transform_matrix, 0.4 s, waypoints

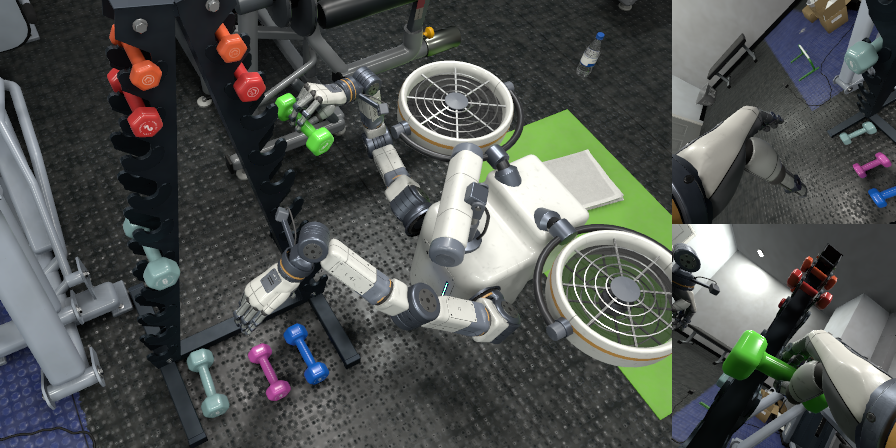R 275 -393 812, 85 15 -50, 49 9 86, 11, tips 12 29 124, 23 55 124, 3 56 124, -10 43 56, -22 42 50. L 530 -37 728, 0 0 -100, -100 0 0, 96, tips 15 12 123, 21 -106 124, 4 -106 125, -13 -107 122, -28 -104 102. Camera 707 514 1872, -29 -48 -83, -88 48 3
right matrix: -0.172 0.494 0.852 0.275 0.985 0.087 0.148 -0.393 -0.001 0.865 -0.502 0.812; gripper: 0.011; thumb: 0.012 0.029 0.124; index: 0.023 0.055 0.124; middle: 0.003 0.056 0.124; ring: -0.010 0.043 0.056; little: -0.022 0.042 0.050
left matrix: 0.001 -1.000 -0.001 0.530 -1.000 -0.001 0.001 -0.037 -0.001 0.001 -1.000 0.728; gripper: 0.096; thumb: 0.015 0.012 0.123; index: 0.021 -0.106 0.124; middle: 0.004 -0.106 0.125; ring: -0.013 -0.107 0.122; little: -0.028 -0.104 0.102

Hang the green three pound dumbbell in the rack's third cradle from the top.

right matrix: -0.098 0.458 0.884 0.291 0.995 0.044 0.087 -0.383 0.002 0.888 -0.460 0.919; gripper: 0.000; thumb: 0.018 0.064 0.110; index: 0.020 0.043 0.118; middle: 0.005 0.042 0.116; little: -0.021 0.041 0.051
left matrix: 0.001 -1.000 0.000 0.530 -1.000 -0.001 -0.001 -0.037 0.001 0.000 -1.000 0.729
